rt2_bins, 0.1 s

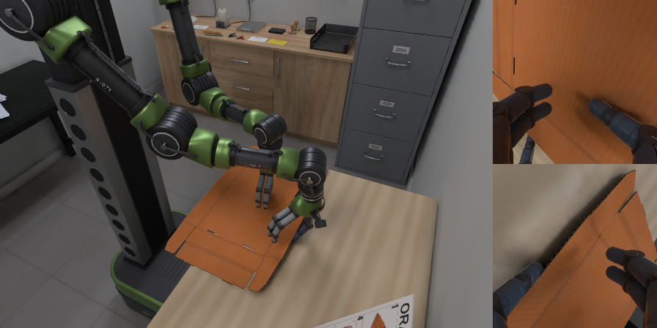R 597 -109 840, -34 -41 -85, -53 -66 53, 69, tips 0 -45 145, 12 42 146, -12 42 146. L 487 -4 828, 11 -56 -82, -15 81 -57, 39, tips 0 23 143, 12 -33 147, -12 -33 147. Base. Camera 790 -667 1595, -37 67 -64, 89 45 -4

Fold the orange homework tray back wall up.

0 123 127 135 128 129 133 139 128 128 128 128 128 128 128 128 128 128 128 128 128 128 128 141 128 130 128 128 128 128 128 128 128 128 128 128
